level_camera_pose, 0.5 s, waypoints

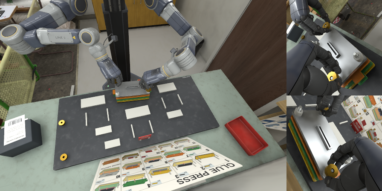R -114 549 431, 0 100 0, 70 0 -71, 18, tips 15 28 124, 23 62 125, 6 61 125, -10 43 56, -22 42 51. L 56 546 402, -6 100 -6, 100 5 -8, 11, tips 14 -34 123, 22 -54 123, 6 -65 125, -10 -43 56, -22 -42 51. Base. Camera 654, 4 84 54, 100 -5 0
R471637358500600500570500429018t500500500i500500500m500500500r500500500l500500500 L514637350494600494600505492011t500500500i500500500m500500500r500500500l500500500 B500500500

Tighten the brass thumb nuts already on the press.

R471637358500600500553500415003t508529489i498484494m499487494l501500500 L514636350494600493599505490001t497491497i500503498m501508497l501500500
